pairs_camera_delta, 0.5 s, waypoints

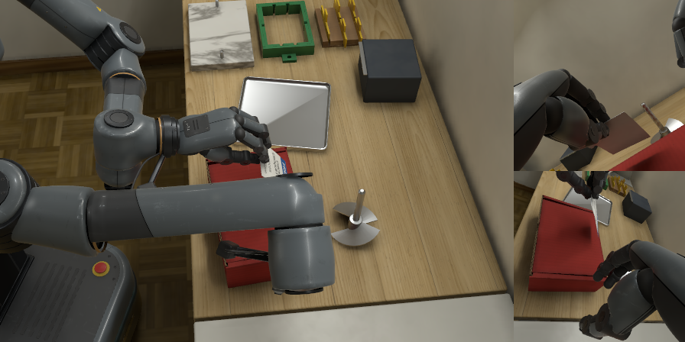R 44 142 922, -13 63 77, 33 -71 63, 51, tips 17 13 124, 27 81 125, 6 81 125, -16 81 121. L -1 -23 1008, 66 35 67, -73 52 44, 0, tips 16 -43 123, 24 -56 124, 6 -58 124, -13 -52 120. Base. Camera 1774, -1 -61 -79

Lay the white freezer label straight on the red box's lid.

R: position x=+0 y=+0 z=+0 grip=-1 thumb thumb_x=+0 thumb_y=+0 thumb_z=+0 index index_x=+0 index_y=+0 index_z=+0 middle middle_x=+0 middle_y=+1 middle_z=-1 ring ring_x=+0 ring_y=+0 ring_z=+0 | L: position x=-8 y=+13 z=-11 rotation rx=+0.1 ry=-0.6 rz=-0.9 thumb thumb_x=+1 thumb_y=-4 thumb_z=-1 index index_x=+0 index_y=+3 index_z=-1 middle middle_x=+0 middle_y=+3 middle_z=-1 ring ring_x=+0 ring_y=+0 ring_z=+0 | base forward=+0 left=+0 turn_left=+0.0
